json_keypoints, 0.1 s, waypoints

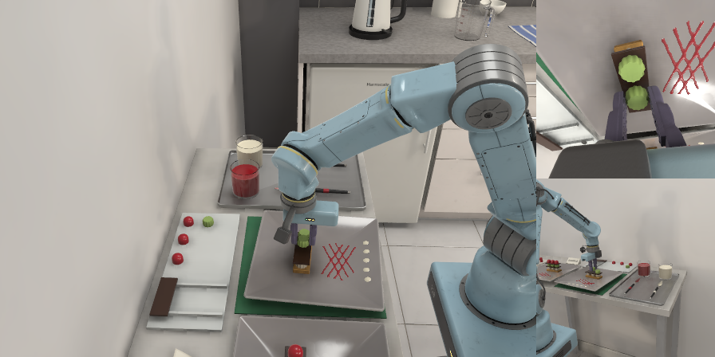R 500 -7 64, 0 -1 -100, -100 8 0, 25. Camera 507 718 728, 6 -81 -58, -100 -6 -2
{"arm": {"points": [499.9, -6.5, 184.1, 522.2, -9.1, 64.1, 477.8, -5.3, 64.1]}}

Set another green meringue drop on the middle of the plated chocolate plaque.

{"arm": {"points": [500.2, -6.3, 174.1, 521.8, -9.0, 54.1, 478.3, -5.4, 54.1]}}
